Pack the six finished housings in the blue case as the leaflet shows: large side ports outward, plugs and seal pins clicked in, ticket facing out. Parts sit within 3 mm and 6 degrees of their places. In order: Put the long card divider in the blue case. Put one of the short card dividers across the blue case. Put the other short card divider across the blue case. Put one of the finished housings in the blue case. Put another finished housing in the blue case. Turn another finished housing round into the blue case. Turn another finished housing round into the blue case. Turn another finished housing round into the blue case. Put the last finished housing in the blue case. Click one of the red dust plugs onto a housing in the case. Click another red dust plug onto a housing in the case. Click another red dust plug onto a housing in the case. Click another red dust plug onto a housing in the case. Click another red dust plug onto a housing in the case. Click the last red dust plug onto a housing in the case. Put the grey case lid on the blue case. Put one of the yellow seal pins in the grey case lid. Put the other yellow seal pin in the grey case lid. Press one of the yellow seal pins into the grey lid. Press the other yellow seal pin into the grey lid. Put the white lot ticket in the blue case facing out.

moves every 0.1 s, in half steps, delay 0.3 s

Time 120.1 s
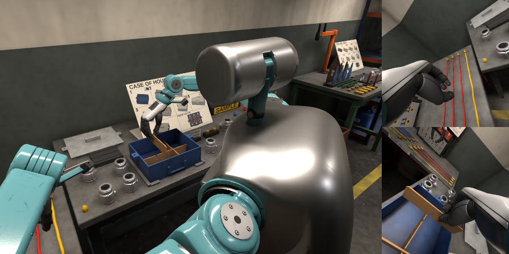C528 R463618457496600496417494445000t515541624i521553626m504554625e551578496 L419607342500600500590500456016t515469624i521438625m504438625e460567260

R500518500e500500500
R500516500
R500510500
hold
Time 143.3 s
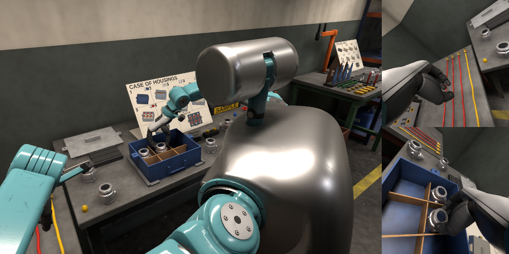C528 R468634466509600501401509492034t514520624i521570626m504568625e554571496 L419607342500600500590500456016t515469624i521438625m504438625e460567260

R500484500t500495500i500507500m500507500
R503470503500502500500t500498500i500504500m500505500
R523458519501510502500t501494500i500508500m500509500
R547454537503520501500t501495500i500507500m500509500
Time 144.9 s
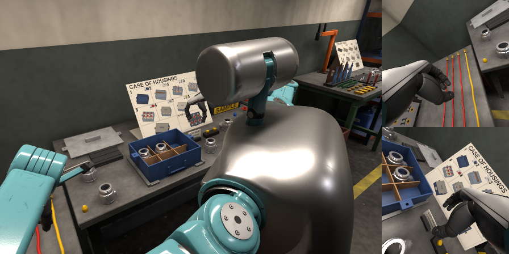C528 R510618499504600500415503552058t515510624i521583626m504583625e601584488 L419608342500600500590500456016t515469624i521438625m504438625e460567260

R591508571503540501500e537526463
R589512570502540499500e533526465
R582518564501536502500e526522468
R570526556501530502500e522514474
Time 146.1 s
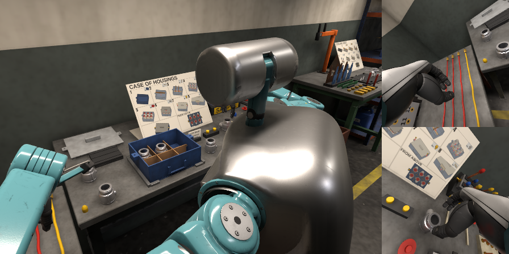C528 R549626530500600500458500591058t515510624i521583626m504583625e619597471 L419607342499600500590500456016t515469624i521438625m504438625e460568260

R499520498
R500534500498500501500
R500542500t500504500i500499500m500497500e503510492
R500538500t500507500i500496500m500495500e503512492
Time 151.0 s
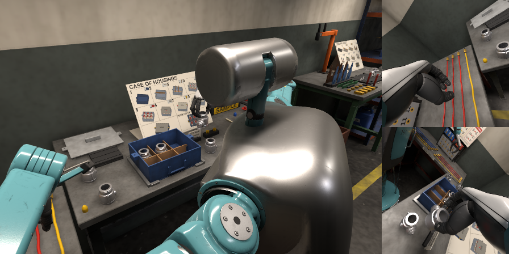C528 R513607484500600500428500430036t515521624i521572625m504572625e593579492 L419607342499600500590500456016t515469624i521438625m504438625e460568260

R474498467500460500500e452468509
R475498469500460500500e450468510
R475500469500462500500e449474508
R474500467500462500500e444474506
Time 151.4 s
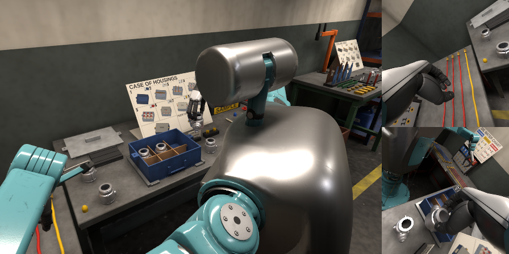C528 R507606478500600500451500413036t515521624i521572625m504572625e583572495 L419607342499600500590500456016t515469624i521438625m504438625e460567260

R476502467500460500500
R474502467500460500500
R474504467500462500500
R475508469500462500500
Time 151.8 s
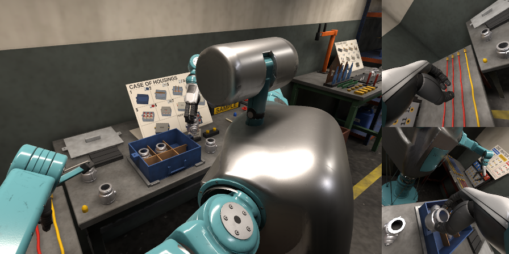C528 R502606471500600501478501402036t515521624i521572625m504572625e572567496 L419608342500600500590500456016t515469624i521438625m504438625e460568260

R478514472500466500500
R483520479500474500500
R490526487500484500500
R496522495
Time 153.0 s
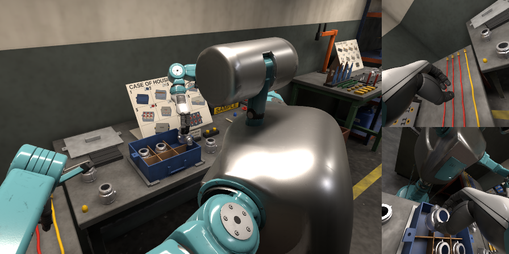C528 R495613462500600501516501401036t515521624i521572625m504572625e556565496 L419607342500600500590500456016t515469624i521438625m504438625e460567260

R500578500
R500574500
R500556500e496514502
R500536500e498506501
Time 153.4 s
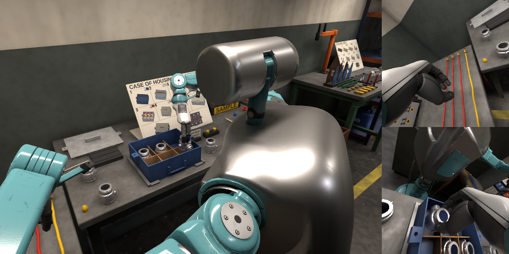C528 R495627462500600499513499401036t515521624i521572625m504572625e557570496 L419608342500600500590500456016t515469624i521438625m504438625e460567260

R498516501e496502500
R500506500
hold
hold
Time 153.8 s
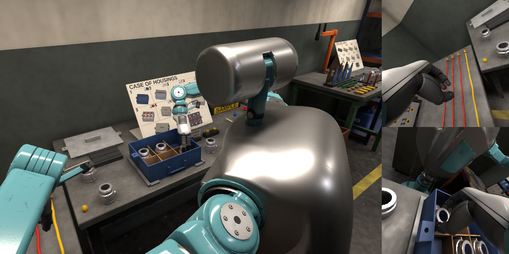C528 R495635462500600499513499401036t515521624i521572625m504572625e556572497 L419608342500600500590500456016t515469624i521438625m504438625e460568260

hold
Rt501512498i500492499m500496499
R500498500t500499500i500499500m500499500
Ri500501500m500501500
Rt500499500i500502500m500502500
Rt500499500i500502500m500503500
R500496500t500498500i500503500m500503500
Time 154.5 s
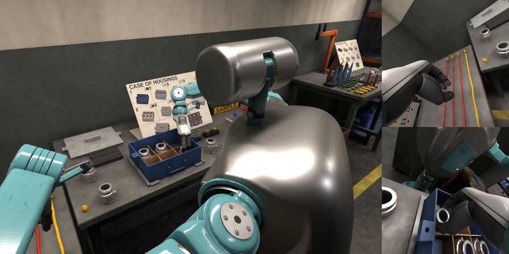C528 R495635462500600500513500401039t515519624i521573626m504573625e556572497 L419607342500600500590500456016t515469624i521438625m504438625e460567260

R500486500t500497500
R500474500t500498500
R503452501t500499500
R508436503500502500500t500499500i500502500m500502500
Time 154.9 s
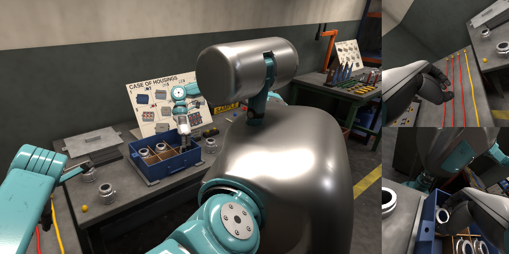C528 R495634462499600499513500401044t515517624i521576626m504576625e556572497 L419607342500600500590500456016t515469624i521438625m504438625e460567260

R530442516500514500500t500494500i500507500m500507500
R554460532499528498500
R568478539499534498500
R570490540499536498500
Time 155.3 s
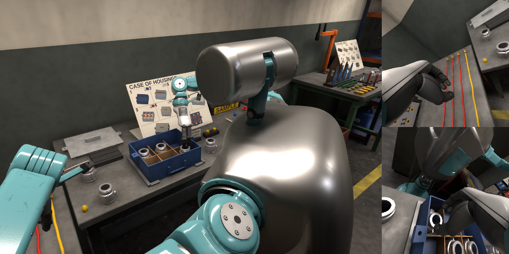C528 R497624463499600500512500401047t515516624i521577626m504578625e558570496 L419607342500600500590500456016t515469624i521438625m504438625e460567260

R570500539500536500500
R568506539500534500500
R562514535501530497500
R551522531501526497500
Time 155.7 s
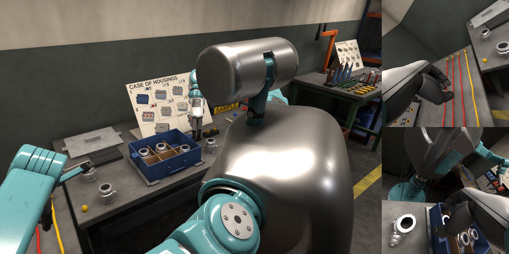C528 R512620472499600499483499401058t515511624i521583626m504583625e583575495 L419608342500600500590500456016t515469624i521438625m504438625e460567260

R531528518499516498500
R514526507500506500500
R503516501
R500506500
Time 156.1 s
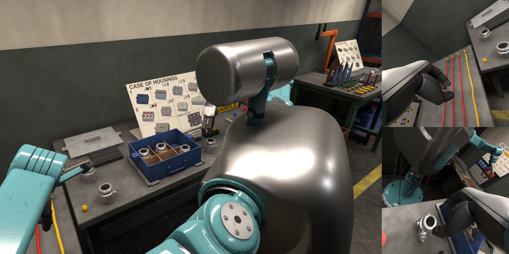C528 R523624478500600500465500406058t515510624i521583626m504583625e597581490 L419607342500600500590500456016t515469624i521438625m504438625e460567260

hold
hold
R500510500
R498522501
R498534501
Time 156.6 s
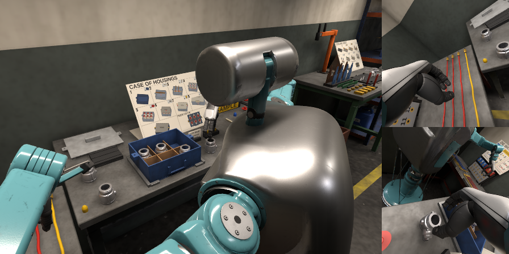C528 R523626478500600500465500406058t515510624i521583626m504583625e597582490 L419607342500600500590500456016t515469624i521438625m504438625e460567260

R498542501t500504500i500498500m500497500
R499538498t500507500i500496500m500495500
R500528500
R500514500i500495500m500495500
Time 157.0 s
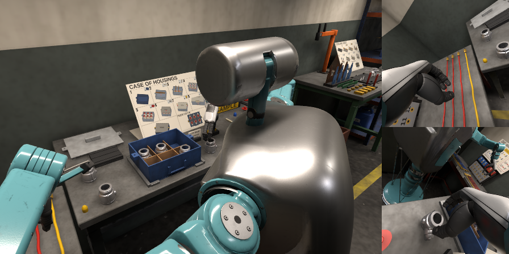C528 R523632478500600500465500406058t515510624i521583626m504583625e597582490 L419607342500600500590500456016t515469624i521438625m504438625e460567260

Rt500504500i500495500m500495500
Ri500495500m500495500
Rt500504500i500494500m500495500
Rt500504500i500494500m500495500
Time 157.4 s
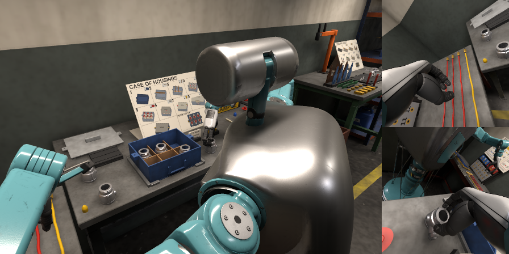C528 R523637478500600500465500406046t515517624i521579626m504578625e597582490 L419607342500600500590500456016t515469624i521438625m504438625e460567260

Rt500499500i500493500m500495500
Rt500501500i500497500m500499500
Rt501510498i500493498m501498499
Rt502521495i500489497m501497498
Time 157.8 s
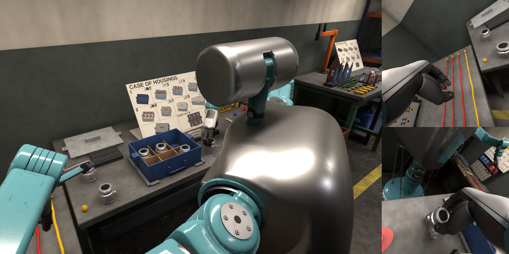C528 R523637478500600500465500406039t515519625i521574626m504573626e597582490 L419607342500600500590500456016t515469624i521438625m504438625e460567260

R500492500t503527493i499485495m501493497
R500478500t502525494i499485496
R500456500i499483496m500492498e499502498
R500432500e497500499
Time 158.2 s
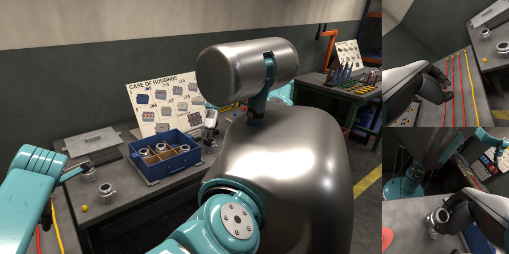C528 R523637478500600500465500406036t515520624i522572626m504571625e597582490 L419607342500600500590500456016t515469624i521438625m504438625e460567260

R491422499499508498500e493496503
R476428499499520498500e487492505
R465444499500532500500
R459460500500538500500
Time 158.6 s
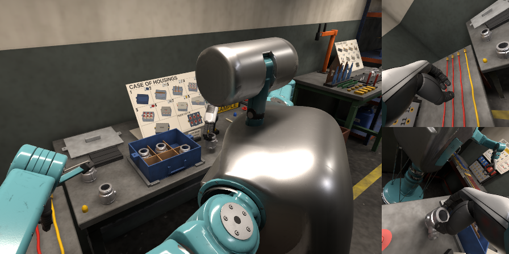C528 R523626478500600500465500406035t515521624i522572626m504570625e597582490 L419607342499600500590500456016t515469624i521438625m504438625e460567260

R459474500500540500500
R458480498500538500500
R460484497500538500500
R461484494500540500500
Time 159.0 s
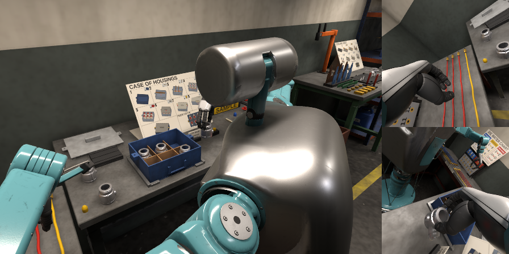C528 R516615478501600500444500417035t515521624i522572626m504570625e594580491 L419607342500600500590500456016t515469624i521438625m504438625e460568260

R461486494501540502500
R463488494501540502500t503524494
R463488494500540500500
R464488491500538500500
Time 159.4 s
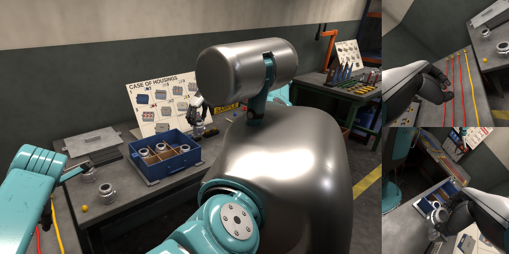C528 R508612477501600500425501434035t515521624i522572626m504570625e593579492 L419607342500600500590500456016t515469624i521438625m504438625e460568260

R463490489501538502500
R465490488501540502500
R466490486500540500500
R466492486500540500500
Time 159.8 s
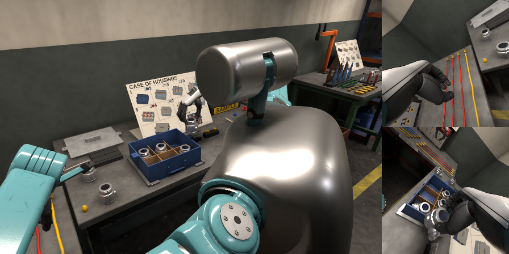C528 R500609476501600500409501458035t515521624i522572626m504570625e590577493 L419607342500600500590500456016t515469624i521438625m504438625e460568260

R465492484500540500500e469476504
R467492483501540502500e465470504
R469494482501540502500
R471496482500538500500
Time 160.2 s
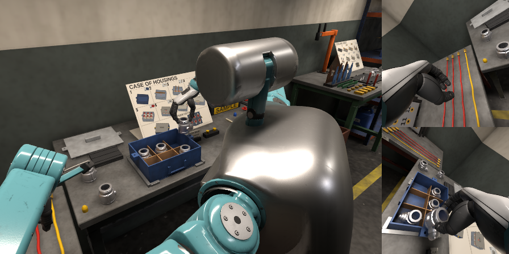C528 R493608473501600500401501485035t515521624i522572626m504570625e585574495 L419607342500600500590500456016t515469624i521438625m504438625e460568260

R470494480500538500500
R470494480500540500500
R471496477500540500500
R471496477500540500500
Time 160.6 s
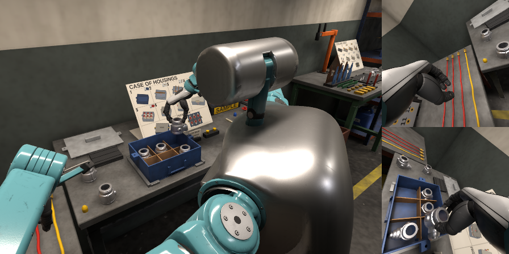C528 R486607469501600500401501514035t515521624i522572626m504570625e576568496 L419608342500600500590500456016t515469624i521438625m504438625e460567260

R473496476500540500500
R472496475500540500500t504524493e431460485
R472498475501540502500e429462479
R473498472501540502500e429462475
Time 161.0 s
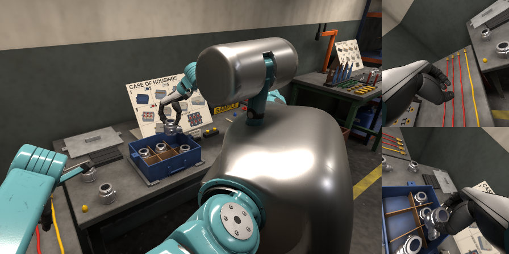C528 R479606464501600500411501545035t515521624i522572626m504570625e560560495 L419607342499600500590500456016t515469624i521438625m504438625e460567260

R475500471500538500500
R477498470500538500500
R478500468500540500500
R478500468502540499500
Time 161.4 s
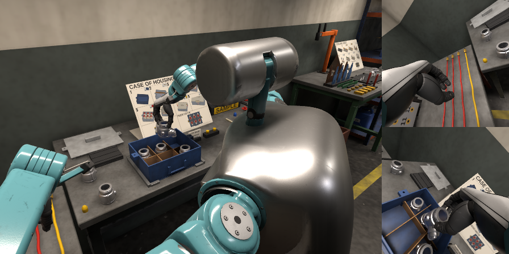C528 R474605459500600500425500566035t516521624i522572626m504570625e549554491 L419608342500600500590500456016t515469624i521438625m504438625e460567260

R477502466502538499500
R479504465500538500500
R479506465500540500500e437488450
R480508463500540500500t501523494i498482495e444476443
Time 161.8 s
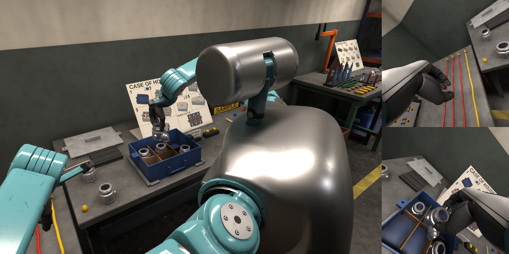C528 R470605453500600500446500584035t516521624i522572626m504570625e534548484 L419607342499600500590500456016t515469624i521438625m504438625e460567260

R483512464500536500500e450470436
R484516466500534500500e458474439
R488522475500526500500e467488455
R492526486501514502500e477502475
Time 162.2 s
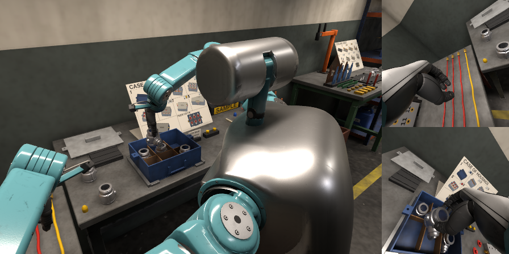C528 R465607445501600500473500596035t516521624i522572626m504570625e521545473 L419607342499600500590500456016t515469624i521438625m504438625e460567260

R498522494501506502500
R501512497
hold
R500500500
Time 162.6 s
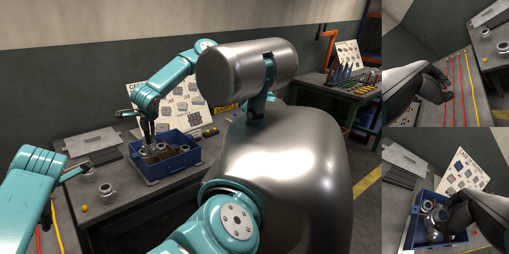C528 R463612440500600501492499600035t516521624i521572626m504570625e513543463 L419607342500600500590500456016t515469624i521438625m504438625e460567260

hold
R501502502499500498500
R503514501498500496500
R504528500498500496500
R502552499
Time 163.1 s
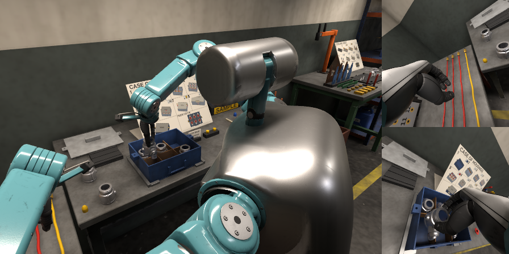C528 R463613440500600501492499600035t516521624i521572626m504570625e513543463 L419607342500600500590500456016t515469624i521438625m504438625e460567260

R500570500499500498500t500524494i500482495m501494498
R502576499
R502570499e479536496
R500554500e484522493
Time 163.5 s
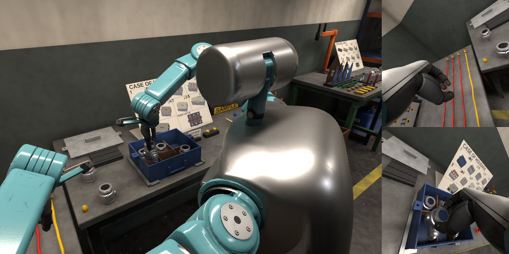C528 R463621440503600500492500600035t516521624i521572626m504570625e510549464 L419607342500600500590500456016t515469624i521438625m504438625e460567260

R500536500e490516496
R500518500
hold
Rt504525494i498484496
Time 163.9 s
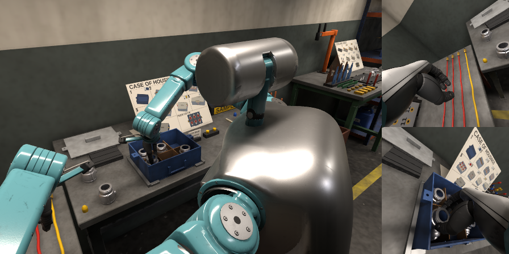C528 R463634440503600500492500600035t514521624i522571626m504570625e506554463 L419607342500600500590500456016t515469624i521438625m504438625e460567260

hold
hold
Rt502513497i500492498m500497499
R502500499t499500500i501500500m500499500
Rt500499500i501501500m500501500
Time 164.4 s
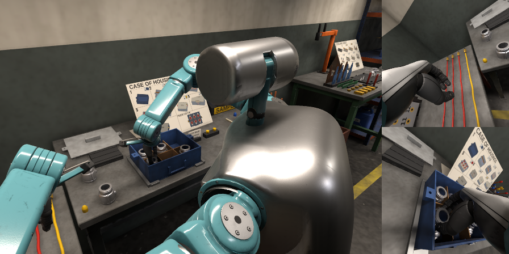C528 R463636440503600500492500600035t513520624i521571625m504570625e506555463 L419607342500600500590500456016t515469624i521438625m504438625e460567260

Rt500498500i500501500m500502500 L501500502t500504500i500496500m500496500
R500500500t500498500i500502500m500503500 L502500510500494500500t500509500i500490500m500490500
R500496500t500498500i500502500m500503500 L503502523500488500500t500514500i500485500m500485500
R501486502t500497500i500504500m500503500 L507506543500480500500t500517500i500482500m500482500
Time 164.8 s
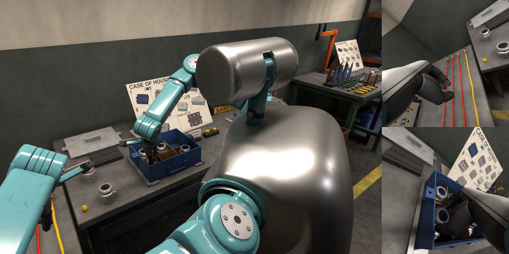C528 R464636440503600500492500600039t513518624i522573626m504571625e506555463 L419607342500600500590500456016t515469624i521438625m504438625e460567260

R502472504m500503500 L511508558500472500500t500514500
R505456511500492500500t501499500i499502500 L512508571500466500500
R511446521498484501500t501501500i499500500 L512510577500462500500
R518448534498474501500 L514512581500462500500e457460617
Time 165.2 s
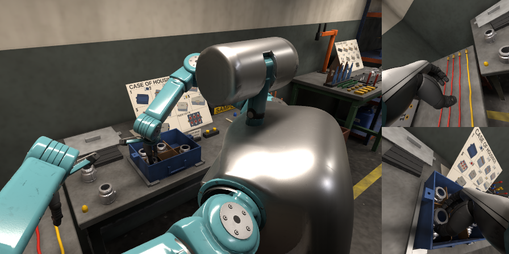C528 R464633440503600500492501600045t513516624i522577626m504575625e507553464 L420608350500600500595500469052t515486624i521419625m504419625e453563269

R522458543498466501500t501501500 L516514582500460500500e464468625
R523468547500462500500 L514514583501460502500e473478625
R526472548500462500500 L514516581500460500500
R526474548498462501500 L514516581500462500500
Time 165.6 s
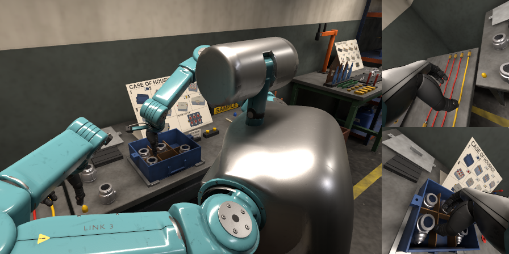C528 R466623445502600499478501598045t514516624i521577626m504576625e514548469 L422611364500600500600500493058t515490624i521417625m504417625e446557286

R524476548498462501500e586498547 L514518581500462500500
R525478546501464502500 L514522581501462502500
R525478546501464502500 L513528579501462502500
R525480546498462501500 L515536574500464500500
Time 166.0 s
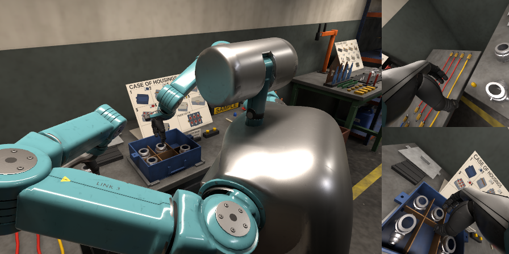C528 R471617455502600499452502588045t515516624i521577626m504576625e531546480 L425614382500600500598500522058t515490624i521417625m504417625e441555312

R524480548498462501500 L513542564500468500500
R524480548500462500500 L508542540503480501500
R524480544501464502500 L502536514e505516524
R523482540501466502500 L499520503
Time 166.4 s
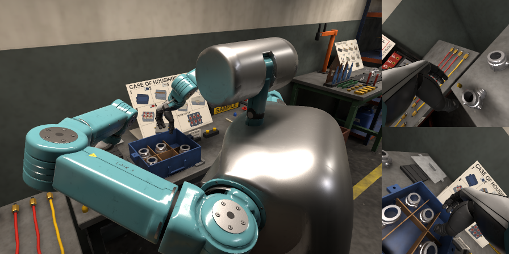C528 R477612466501600499428502569045t515516624i521577626m504576625e554551491 L428622399500600499587500550058t515490624i521417625m504417625e445561341

R521486537500470500500 L500506500500500500500
R514490529500478500500
R508494519500486500500
R504498509500492500500
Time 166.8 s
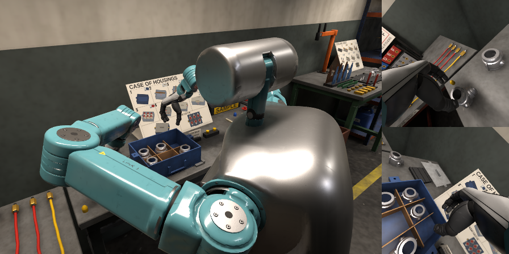C528 R481609474500600500414501551045t515516624i521577626m504576625e567558494 L429626401500600500585500553058t515490624i521417625m504417625e445563344

hold
R500500500
hold
hold
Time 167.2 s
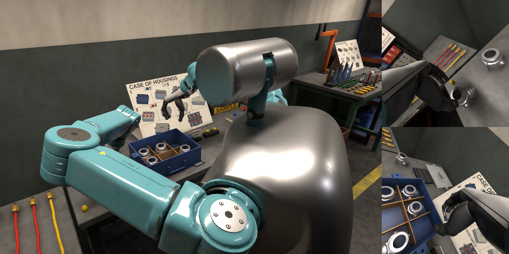C528 R483608478500600499410501543045t515516624i521577626m504576625e573562495 L429626401500600500585500553058t515490624i521417625m504417625e445563344

L501510502500502500500
L504520505
R500500500 L506534504
L504542505t500496500i500504500m500502500
